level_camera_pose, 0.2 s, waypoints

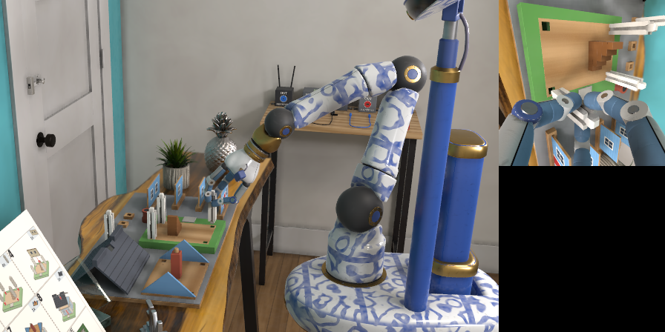R -70 644 1538, -62 79 0, -64 -50 59, 14, tips 0 -9 146, 9 6 147, -22 13 144. Base. Camera 753, 1 34 94, 100 -3 0
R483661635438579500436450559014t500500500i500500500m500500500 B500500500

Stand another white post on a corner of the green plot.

R483663634437578501437449558000t500501499i498501499m506496497
